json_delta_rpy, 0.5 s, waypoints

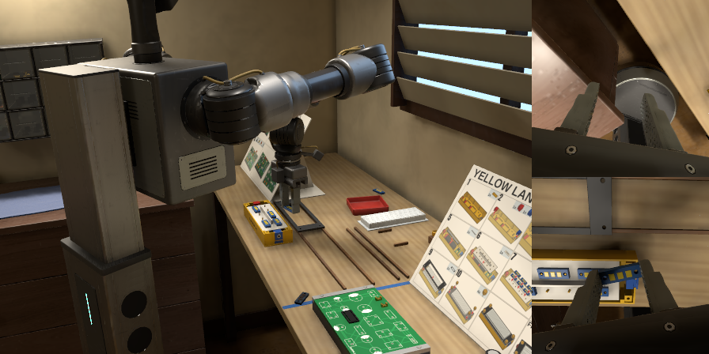R 377 -88 867, 0 0 -100, -22 -98 0, 43. L 369 303 880, 0 0 -100, 21 -98 0, 47. Base. Camera -565 -1069 1415, 62 71 -32, 74 -67 -6

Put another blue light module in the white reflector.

{"right": {"position": {"x": -11.2, "y": 109.8, "z": -21.1}, "rotation": {"roll": 0.6, "pitch": -0.1, "yaw": -13.9}, "grip": 0.30}, "left": {"position": {"x": -0.5, "y": -0.6, "z": 0.3}, "rotation": {"roll": -0.3, "pitch": -0.2, "yaw": -0.1}}}
